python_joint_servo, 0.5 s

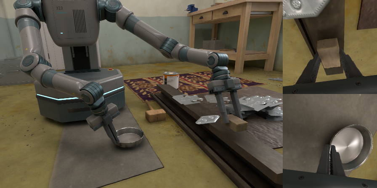R joints 47 -8 -69 48 59 -71 24, 566 171 42, -14 29 -95, -39 86 32, 4. L joints 34 47 -21 55 56 -57 -13, 719 644 153, 50 1 -86, -2 100 0, 53. Torso joints 138. Camera 1302 149 483, -94 19 -30, 21 98 -4
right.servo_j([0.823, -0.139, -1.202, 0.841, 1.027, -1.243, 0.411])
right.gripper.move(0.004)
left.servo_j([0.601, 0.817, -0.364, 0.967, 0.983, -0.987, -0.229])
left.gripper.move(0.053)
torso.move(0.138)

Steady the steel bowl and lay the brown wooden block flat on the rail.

right.servo_j([0.823, -0.141, -1.211, 0.844, 1.013, -1.242, 0.422])
right.gripper.move(0.000)
left.servo_j([0.608, 0.781, -0.366, 0.881, 0.991, -0.938, -0.288])
left.gripper.move(0.043)
